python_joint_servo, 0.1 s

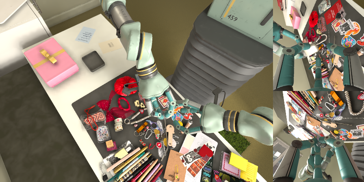R joints 91 38 -96 106 -98 50 45, 529 -47 162, 18 66 -73, -97 -1 -25, 8, tips 0 -11 144, 12 2 145, -12 3 145. L joints 61 43 -69 118 92 -55 55, 477 -6 135, 21 -75 -63, -82 21 -53, 52, tips 0 34 147, 29 -17 146, -29 -17 147. Torso joints 345. Camera 722 -20 664, -36 -27 -90, -66 75 4
right.servo_j([1.580, 0.666, -1.677, 1.843, -1.712, 0.875, 0.787])
right.gripper.move(0.008)
right.move_thumb(0.000, -0.011, 0.144)
right.move_index(0.012, 0.002, 0.145)
right.move_middle(-0.012, 0.003, 0.145)
left.servo_j([1.067, 0.748, -1.202, 2.053, 1.605, -0.968, 0.958])
left.gripper.move(0.052)
left.move_thumb(0.000, 0.034, 0.147)
left.move_index(0.029, -0.017, 0.146)
left.move_middle(-0.029, -0.017, 0.147)
torso.move(0.345)

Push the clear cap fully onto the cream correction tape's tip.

right.servo_j([1.576, 0.821, -1.675, 1.915, -1.719, 0.858, 0.618])
right.gripper.move(0.020)
right.move_thumb(0.000, 0.009, 0.132)
right.move_index(-0.019, -0.012, 0.119)
right.move_middle(0.019, -0.012, 0.119)
left.servo_j([1.077, 0.771, -1.197, 2.069, 1.629, -0.971, 0.953])
left.move_index(0.029, -0.018, 0.146)
left.move_middle(-0.030, -0.017, 0.147)
